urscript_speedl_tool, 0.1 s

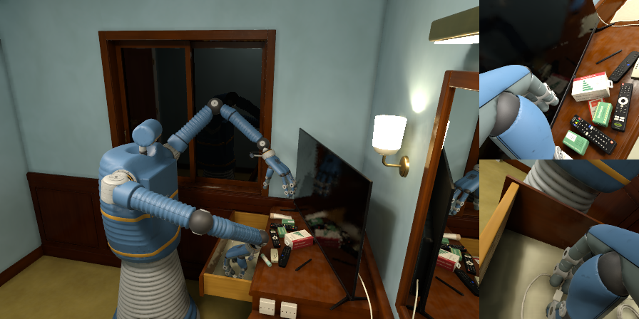R -8 1169 1446, 1 100 1, -86 0 51, 29, tips 27 48 198, 42 103 200, 11 103 200, -18 65 106. L 251 791 1795, 0 100 0, -76 0 65, 154, tips 26 17 196, 37 -167 198, 7 -168 200, -22 -169 194. Camera 1195, 0 31 95, 100 -1 0

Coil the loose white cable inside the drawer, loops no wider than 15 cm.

speedl(in_tool([0.000, 0.000, 0.000, -0.01, 0.04, -1.73]), a=5) # right
rq_move(201) # right
set_thumb([-0.006, -0.034, 0.007]) # right
set_index([0.000, 0.024, -0.001]) # right
set_middle([0.000, 0.025, 0.000]) # right
set_ring([0.000, 0.000, 0.000]) # right
speedl(in_tool([0.000, 0.000, 0.000, 0.00, 0.00, 0.00]), a=5) # left
rq_move(0) # left
set_thumb([0.000, 0.000, 0.000]) # left
set_index([0.000, 0.000, 0.000]) # left
set_middle([0.000, 0.000, 0.000]) # left
set_ring([0.000, 0.000, 0.000]) # left
